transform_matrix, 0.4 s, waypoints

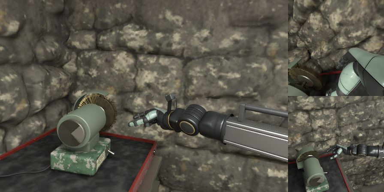R 420 817 1091, -8 92 -37, 100 9 0, 41, tips 15 8 125, 15 86 126, 6 43 74, -10 40 66. Camera -298 611 1344, 95 23 -21, 25 -96 7
matrix: -0.037 0.996 -0.084 0.420 0.371 0.091 0.924 0.817 0.928 0.003 -0.373 1.091; gripper: 0.041; thumb: 0.015 0.008 0.125; index: 0.015 0.086 0.126; middle: 0.006 0.043 0.074; ring: -0.010 0.040 0.066

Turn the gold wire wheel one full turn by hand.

matrix: -0.049 0.995 -0.081 0.399 0.500 0.095 0.861 0.759 0.865 0.002 -0.503 1.155; gripper: 0.066; thumb: 0.015 -0.010 0.124; index: 0.015 0.103 0.125; ring: -0.010 0.040 0.065
